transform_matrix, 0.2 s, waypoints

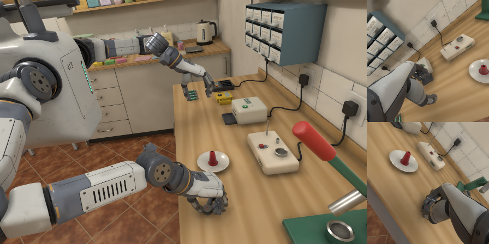R 413 -258 20, 3 0 -100, 92 39 2, 17, tips 15 30 124, 21 61 125, 4 63 126, -12 58 122, -27 60 109. L 448 92 173, 6 0 -100, -100 -1 -6, 55, tips 15 -12 124, 21 -82 125, 4 -82 125, -13 -83 122, -27 -84 109. Camera 389 -642 493, -1 87 -50, 99 -6 -12
right matrix: -0.387 0.922 0.025 0.413 0.922 0.387 0.003 -0.258 -0.007 0.024 -1.000 0.020; gripper: 0.017; thumb: 0.015 0.030 0.124; index: 0.021 0.061 0.125; middle: 0.004 0.063 0.126; ring: -0.012 0.058 0.122; little: -0.027 0.060 0.109
left matrix: 0.011 -0.998 0.059 0.448 -1.000 -0.011 0.001 0.092 -0.001 -0.059 -0.998 0.173; gripper: 0.055; thumb: 0.015 -0.012 0.124; index: 0.021 -0.082 0.125; middle: 0.004 -0.082 0.125; ring: -0.013 -0.083 0.122; little: -0.027 -0.084 0.109

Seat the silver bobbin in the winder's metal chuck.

right matrix: -0.387 0.922 0.025 0.413 0.922 0.387 0.003 -0.258 -0.007 0.024 -1.000 0.021; gripper: 0.000; thumb: 0.016 0.039 0.122; index: 0.021 0.057 0.124; middle: 0.004 0.060 0.124; little: -0.027 0.059 0.109
left gripper: 0.056; thumb: 0.015 -0.011 0.124; index: 0.021 -0.083 0.125; ring: -0.013 -0.082 0.122
